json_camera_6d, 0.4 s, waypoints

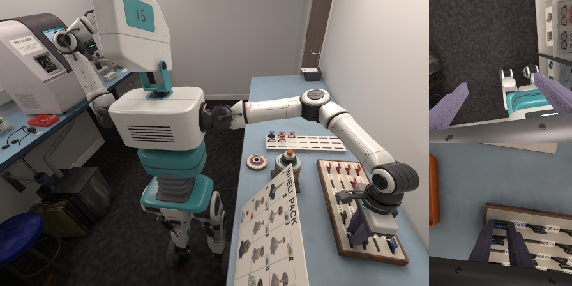R 420 278 591, 11 77 62, 21 -63 75, 25. L -319 -385 962, 11 78 62, 97 4 -22, 128. Base. Camera 700, -11 -77 -62
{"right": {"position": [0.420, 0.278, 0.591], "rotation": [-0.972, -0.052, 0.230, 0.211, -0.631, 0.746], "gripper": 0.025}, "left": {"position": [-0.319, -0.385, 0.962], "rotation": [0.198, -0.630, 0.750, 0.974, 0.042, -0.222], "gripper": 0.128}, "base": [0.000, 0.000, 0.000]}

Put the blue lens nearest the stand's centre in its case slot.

{"right": {"position": [0.421, 0.282, 0.594], "rotation": [-0.968, -0.055, 0.245, 0.224, -0.630, 0.743], "gripper": 0.000}, "left": {"position": [-0.320, -0.385, 0.962], "rotation": [0.198, -0.630, 0.750, 0.974, 0.042, -0.222], "gripper": 0.128}, "base": [0.000, 0.000, 0.000]}
